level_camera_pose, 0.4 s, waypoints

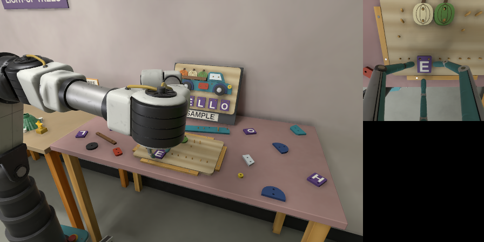R -104 508 706, 0 100 0, 62 0 -78, 58, tips 0 -36 199, 31 19 199, -30 17 199. Base. Camera 546, -1 47 88, 100 1 0
R474627426500600500562500422058t500500500i500500500m500500500 B500500500

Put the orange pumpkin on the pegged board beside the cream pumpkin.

R465619447499600500563500422059m499500500
